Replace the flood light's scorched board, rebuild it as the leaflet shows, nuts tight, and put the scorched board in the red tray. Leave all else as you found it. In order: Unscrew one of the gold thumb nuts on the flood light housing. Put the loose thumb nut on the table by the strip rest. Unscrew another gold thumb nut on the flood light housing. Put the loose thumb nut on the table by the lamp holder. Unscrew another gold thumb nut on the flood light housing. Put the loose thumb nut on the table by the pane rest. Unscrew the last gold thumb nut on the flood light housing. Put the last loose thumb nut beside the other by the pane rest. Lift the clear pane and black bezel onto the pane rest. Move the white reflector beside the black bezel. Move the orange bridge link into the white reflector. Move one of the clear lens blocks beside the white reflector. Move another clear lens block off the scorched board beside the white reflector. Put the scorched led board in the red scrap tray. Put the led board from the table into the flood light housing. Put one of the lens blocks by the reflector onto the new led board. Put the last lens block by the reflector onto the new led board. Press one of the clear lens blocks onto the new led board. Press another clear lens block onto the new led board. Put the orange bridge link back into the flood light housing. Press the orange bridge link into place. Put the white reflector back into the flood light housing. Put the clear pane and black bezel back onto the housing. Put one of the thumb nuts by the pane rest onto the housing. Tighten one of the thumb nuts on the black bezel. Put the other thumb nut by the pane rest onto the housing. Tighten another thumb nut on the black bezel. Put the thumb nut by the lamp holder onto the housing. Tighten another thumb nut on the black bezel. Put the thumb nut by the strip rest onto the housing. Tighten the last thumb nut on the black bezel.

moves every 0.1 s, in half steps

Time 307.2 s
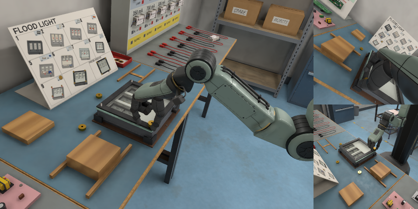C535 R508628405500600500410500543016t520530649i520579650m508552589r487549580e614604377

R545498505
R551500505t499500500
R537500501t497497500
R525502508t498496501
R524504521t499497500i500492499
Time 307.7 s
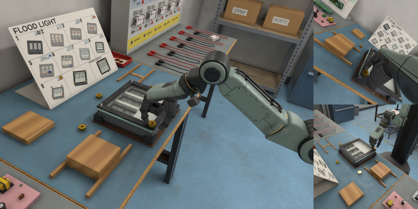C535 R517628406499600500410499543017t520535648i520589651m508552590r487549580e622605375

R525502524i501488498
R518502522i501486498
R485500506i502487498
R453500494i501491498
R448500493i500498500
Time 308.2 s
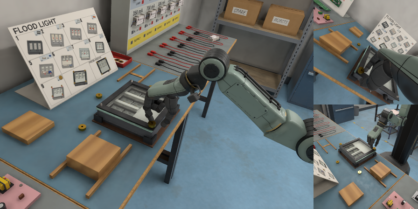C535 R516628410500600500410500543012t520533648i521576649m508552589r487549580e620605376

R462500496i500499500
R473498491t500501500i499504501
R474498480t503506500i499504501
R473500476t505509500i499504501
R481500476t506513499
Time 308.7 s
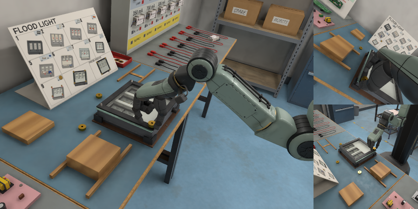C535 R509628407500600500410500543023t517523650i520578650m508552589r487549580e614604377

R513500493t504514498
R545500505t501508498
R549500506t499500500
R535498499t497496501
R516502498
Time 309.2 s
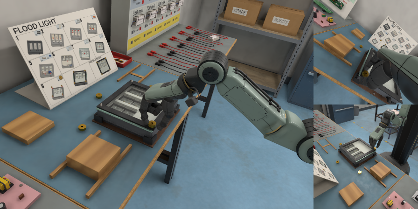C535 R516628405499600500410499543015t521536648i520586651m508552590r487549580e621605375

R508502500t499497500i501492498
Ri501490498
Ri501488498
R507502502i501486497
R513502511i501485497
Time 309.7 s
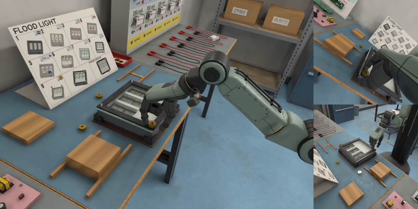C535 R516628405499600500410499543018t520533649i520588651m508552590r487549580e622605375

R522502519i501483496
R527502524i501482496
R520502520i502480496
R486500504i502483496
R452500492i501491498
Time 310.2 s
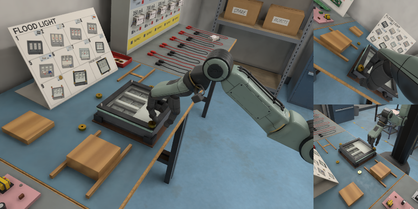C535 R519628410500600500410499544009t520533648i522569647m508552589r487549580e623605375

R446500491i500499500
R456502489i499502501
R469502483i499504501
R474500478i499508502
R475500476t506510499i498508502
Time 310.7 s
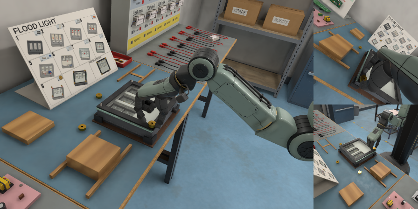C535 R510628407500600500410500543021t515523649i521573648m508552589r487549580e615604377

R482500478t506513499i499506502
R513500493t504513499
R545500505t502509499i500502500
R549498504t499501500
R535498501t497497500
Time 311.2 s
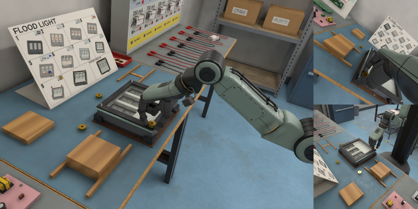C535 R515628405499600500410499543011t522538648i520582651m508552590r487549580e620605375

R525502508t498495500
R524502521i500492499
R525502524t499498500i500488498
R518502522i500486498
R485500506i501486498
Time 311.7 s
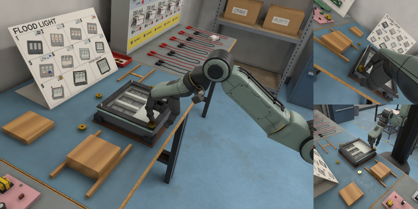C535 R520628409499600500410499543016t520533648i520584650m508552589r487549580e624605375

R453500494
R448500493i500497499
R460500496i500498499
R473498491i499503500
R476498481t503507499i499505501
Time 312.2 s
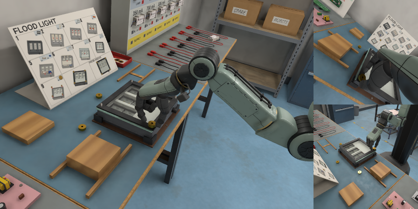C535 R511628409500600500410500543019t516525649i521574649m508552589r487549580e615604377

R475500476t505510499i499505501
R479500475t507513499
R503500479t506515498
R527500485t503509499
R534500503t499499500
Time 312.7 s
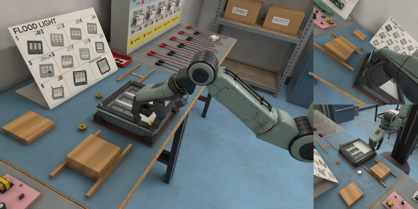C535 R510628403500600500410500543009t522538648i520579650m508552590r487549580e617605376

R524498521t497496501
R512502524t497495501
R503502518
hold
hold
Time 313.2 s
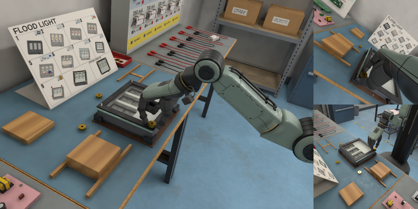C535 R514628407500600500410500543014t519533649i520579650m508552590r487549580e619605376

R500500500
hold
hold
hold
Rt500505500i500497500
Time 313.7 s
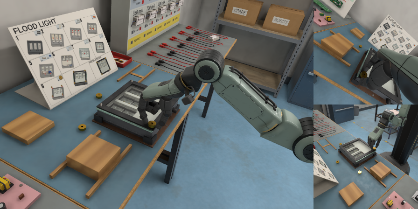C535 R514628407500600500410500543014t519533649i520579650m508552590r487549580e619605376

Rt500506500i500496500
Rt500506500i500496500
Rt500503499i500498499
Rt501507497i501494498m500500498r500500498
Rt501512496i501489497m500500496r500500496
Rt501513496i502488497
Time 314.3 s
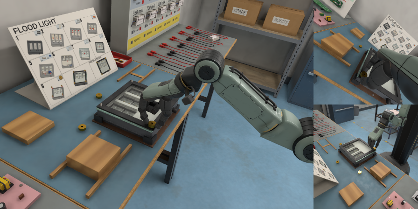C535 R514628407500600500410500543009t519537648i521577650m508553587r487549578e619605376

Rm500500496r500500497
Rm500500496r500500497
Rm500500496r500500497
Rm500500496r500500497
Rt502512497m500500496r500501497
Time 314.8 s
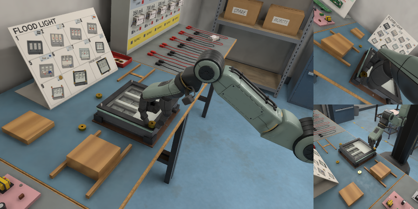C535 R514628407500600500410500543008t519537648i521576650m508553581r487549573e619605376

hold
Rm500500497r500501497
hold
Rm500501498r500501497
hold
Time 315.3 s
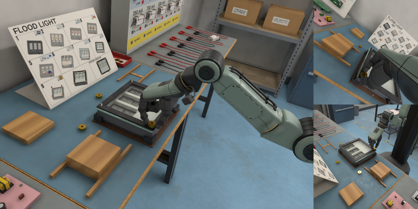C535 R514628407500600500410500543009t519537648i521576650m508553577r487551568e619605376

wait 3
Rt501507498i501494498m500500501r500500501
Rt500496500i500504500m500500503r500499502
Rt498495500i502505500m500500504r500499503
Rt492498500i507502500r500499503
Rt487503500i513497500m500500502r500500503
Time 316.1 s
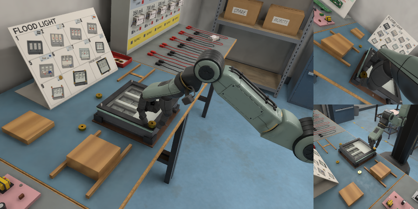C535 R514628407500600500410500543015t516533648i524580650m508554580r487550570e619605376

Rt485508500i514492500m500500502
Rt490509500i509492500r500500502
Rt499510500i501491499m500500502
Rt507512499i495489497
Rt511513498i493487496r500500501
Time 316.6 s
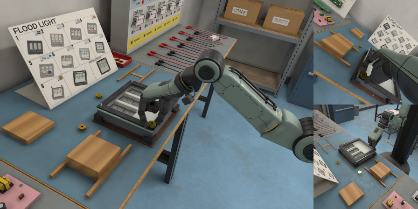C535 R514628407500600500410500543000t503544649i536569649m508554583r487550573e619605376

Rt512508499i495491497m500500501
Rt512507499i495492497
Rt513508499i495492497
Rt513508498i493492496
Rt514509497i493491496
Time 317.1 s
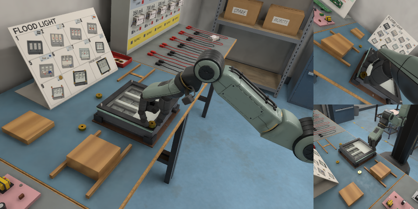C535 R514628407500600500410500543002t507541649i532571650m508554583r487550574e619605376

Rt515510496i493491496m500500501
Rt514512496i494489496r500500501
Rt513513496
Rt512514496i498488496
Rt506499500i498502500
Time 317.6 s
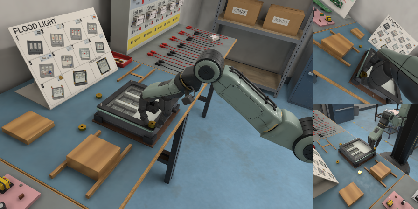C535 R514628407500600500410500543008t517537649i522575650m508554584r487550575e619605376

Rt504496500i498505500
Rt503496500i499505500
Rt496498500i503503500
Rt488501500i511499500
Rt483506500i515494500
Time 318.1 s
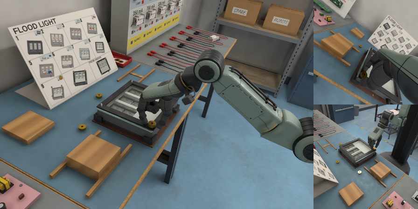C535 R514628407500600500410500543015t515533649i526580650m508554584r487550575e619605376

Rt486509500i514492500
Rt495510499i506491499
Rt505512499i498489498
Rt511513498i493487496
Rt512508499
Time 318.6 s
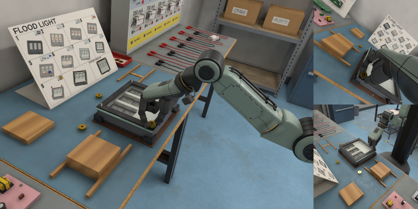C535 R514628407500600500410500543000t504544648i536568649m508554584r487550575e619605376

Ri494492497
Rt512508499i494492497
Rt513508498i494492496
Rt514509497i493492496
Rt515510497i493491496
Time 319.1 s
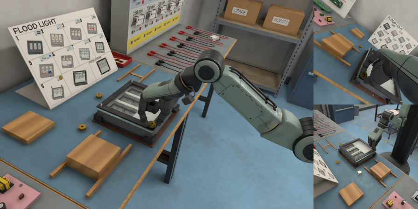C535 R514628407500600500410500543002t507541648i531572650m508554584r487550575e619605376

Rt515510497i493490496
Rt515512496i494489496
Rt514513496i497488496
Rt509513496
Rt507508498i500494498
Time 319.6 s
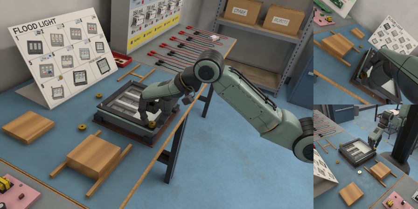C535 R514628407500600500410500543008t514537648i522575650m508554584r487550575e619605376

Rt507499500i499502500
Rt507495500i498506500
Rt505496500
hold
Rt499499500i501501500
hold
Rt500500501i499500500
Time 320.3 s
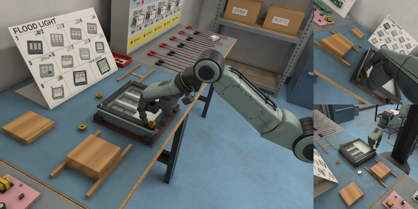C535 R514628407500600500410500543016t520532648i521581650m508554584r487550575e619605376

Rt500500501i499500500m500499504r500499503
Rt499500500m500499505r500498505
Rt499499500i500501500r500499504
R490482501t500495500i500504500
R476458502t500496500
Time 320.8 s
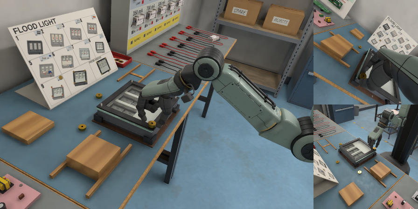C535 R512625407499600500410499543020t519529649i520583650m508553589r487548580e618605376

R448458505
R416480510
R398496512
R394498513
R396498513
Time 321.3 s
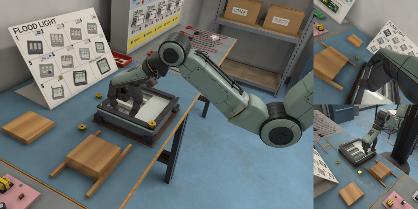C535 R488621410501600500410501543022t519528649i520585650m508553589r487548580e596599382

R395498511
R395500511
R396502513
R406520512
R420544511
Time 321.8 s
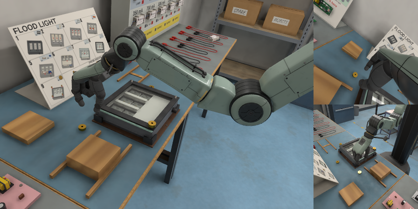C535 R461624414501600500410501543022t519528649i520585650m508553589r487548580e572587386

R450558505
R480558501
R498542501
R502518501
hold
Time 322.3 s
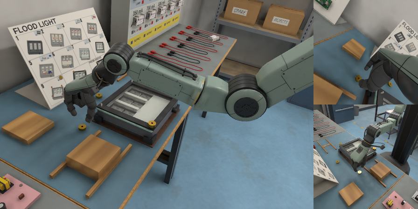C535 R456634414500600500410500543022t519528649i520585650m508553589r487548580e569584387

hold
hold
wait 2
R500502500
hold
hold
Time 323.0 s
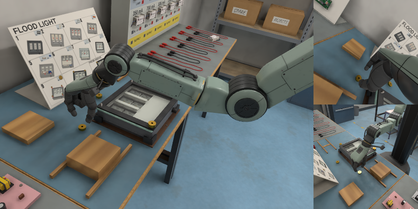C535 R456634414500600500410500543022t519528649i520585650m508553589r487548580e569584386

hold
R502518499
R504538499
R503542497
R501534498
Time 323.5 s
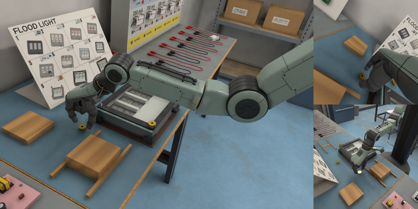C535 R456642414500600500410500543022t519528649i520585650m508553589r487548580e570585386

R500526500
R500520500
R500510500
hold
hold
Rt500505500i500498500
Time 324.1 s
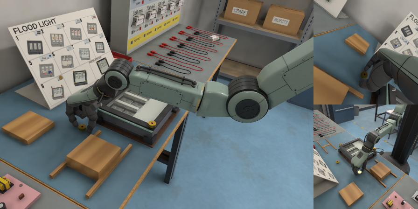C535 R456645414500600500410500543022t519528649i520585650m508553589r487548580e570585386

Rt500506500i500496500
Rt500506500
Rt500505500i500496500
Rt500505500i500496500
Ri500496500
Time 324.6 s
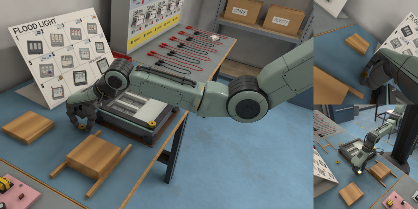C535 R456645414500600500410500543012t519535649i520580650m508553589r487548580e570585386

Rt500505500i500496500
Rt500503499i500498500
Rt501508497i501493498m500500498r500500498
Rt501514495i502487496m500499496r500500496
Rt501515496i502486496
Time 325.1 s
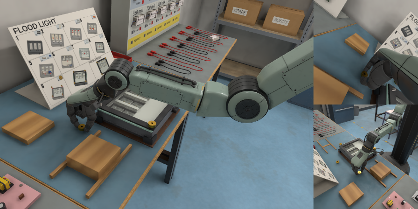C535 R456645414500600500410500543008t519538648i521577650m508552587r487549577e570585386

Rm500500496r500500496
Rm500500496r500500497
Ri502486496m500500496r500500497
Rm500500496r500501497
R500490500
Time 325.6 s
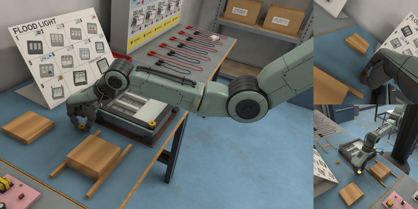C535 R456645414500600500410500543007t519538648i521577650m509552581r487549572e570585386

R500474500t503514496m500500496r500501497
R500450500
R500426500m500501497r500501497
R506414507
R515414517
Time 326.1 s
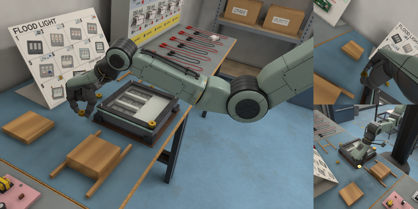C535 R457628415499600500410499543008t519538648i521577650m509553576r487551568e570585386

R530434536
R548466558
R556492562
R547506552
R529506532
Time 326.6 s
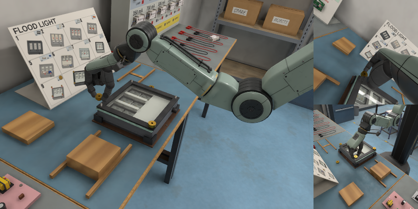C535 R469622428499600500410499543008t519538648i521577650m509553576r487551568e576588391

R512504513
hold
hold
hold
R499512498
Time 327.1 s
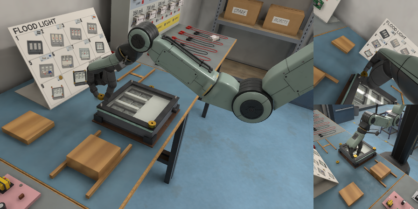C535 R470622429500600500410500543008t519538648i521577650m509553576r487551568e577589392

R501524498
R501526498
R500520500
hold
hold
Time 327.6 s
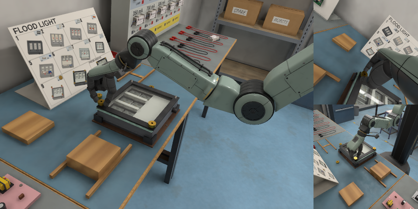C535 R470627428500600500410500543008t520538648i521577650m509553576r487551568e578590391

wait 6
Rt501507498i501493498r500501500
Rt500501500i500499500r500500501
Rt500499500i500501500r500499500
hold
Rt500500499i500501500r500500499
Rt501499500i500501500
hold
hold
Rt500498500m500499503r500499503
Rm500500507r500499506
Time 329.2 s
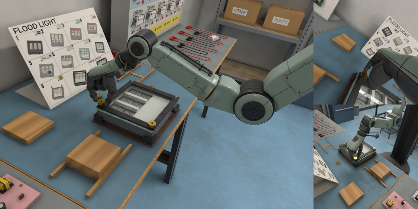C535 R470627428500600500410500543013t520534649i520580650m509553577r487550568e578590391

Rm500498509r500499506
Rm500497505r500499507
Rm499500506r500499506
Rr500500505
hold
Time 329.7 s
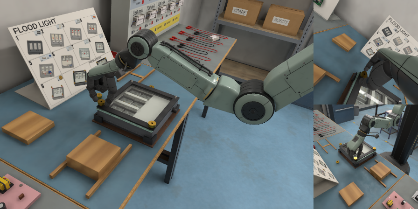C535 R470627428500600500410500543014t520533649i521580650m508552588r487549579e578590391

R499502502m500501502r500500501
R492502517
R484500527
R481498507
R483498482
